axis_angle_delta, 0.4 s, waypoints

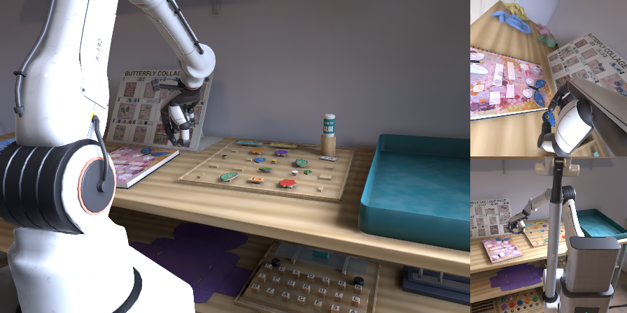R 550 394 56, 1 0 -100, 24 97 0, 16, tips 24 39 155, 25 90 157, 9 64 89, -15 61 79, -31 59 73. Base. Camera -88 -465 353, 69 66 -31, 68 -73 -4

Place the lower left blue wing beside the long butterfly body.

position: -5.6 8.4 -0.7; rotation: 0.05 0.06 -1.00 5.3; gripper: 0.1; thumb: 0.0 0.4 -0.1; index: 0.0 -0.4 -0.1; middle: 0.0 0.0 0.0; ring: 0.0 0.1 0.0; little: 0.1 0.0 0.0
